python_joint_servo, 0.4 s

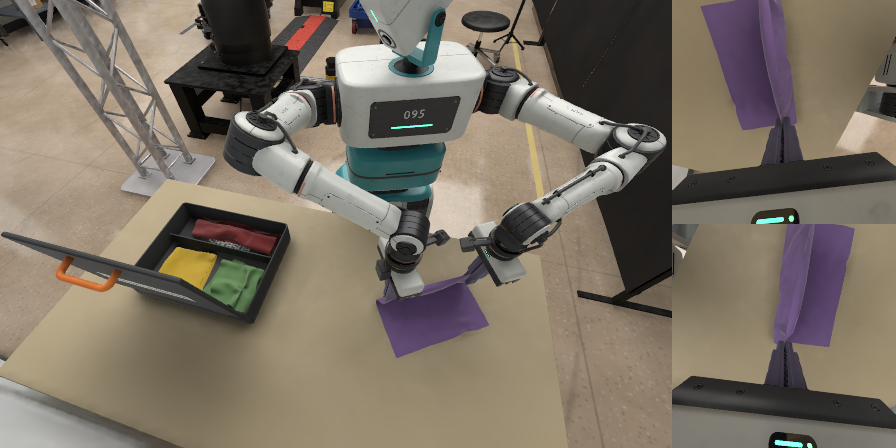R joints 112 20 -120 96 -69 68 -33, 452 -85 102, -2 0 -100, 99 15 -2, 2. L joints 92 34 -97 102 96 -85 -15, 425 128 87, -10 -2 -100, -98 -15 10, 2. Torso joints 396. Base. Camera 746 -230 780, -61 4 -79, 10 99 -2
right.servo_j([1.954, 0.352, -2.098, 1.680, -1.208, 1.181, -0.570])
right.gripper.move(0.002)
left.servo_j([1.604, 0.602, -1.694, 1.780, 1.671, -1.484, -0.254])
left.gripper.move(0.002)
torso.move(0.396)
base.move(0.000, 0.000, 0.000)

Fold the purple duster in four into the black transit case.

right.servo_j([1.906, 0.287, -2.090, 1.499, -1.151, 1.241, -0.711])
right.gripper.move(0.004)
left.servo_j([1.566, 0.563, -1.685, 1.614, 1.738, -1.512, -0.347])
left.gripper.move(0.000)
